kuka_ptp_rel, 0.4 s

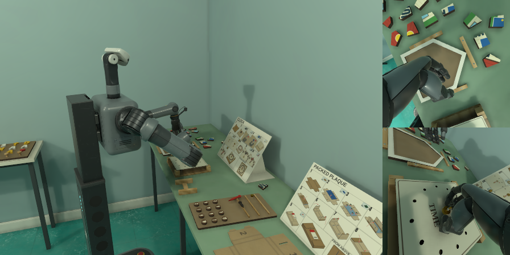R joints 47 28 -78 99 21 -56 60, 502 96 39, -4 3 -100, 84 55 -1, 15, tips 17 24 108, 26 68 109, 6 44 73, -13 40 66. L joints 24 46 -13 87 56 -92 104, 599 356 108, 9 -71 -70, -8 -71 70, 29, tips 17 -24 124, 26 -69 125, 6 -70 125, -15 -70 121. Torso joints 707. Base. Camera -291 -1381 830, 46 83 -32, 87 -49 -2

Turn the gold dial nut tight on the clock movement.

R: PTP_REL {A1 7.24, A2 3.24, A3 -3.56, A4 -1.30, A5 18.92, A6 12.13, A7 -23.76}
R: GRIP(15.4)
L: PTP_REL {A1 -0.05, A2 0.02, A3 0.02, A4 0.12, A5 -0.01, A6 -0.03, A7 0.07}
L: GRIP(28.8)
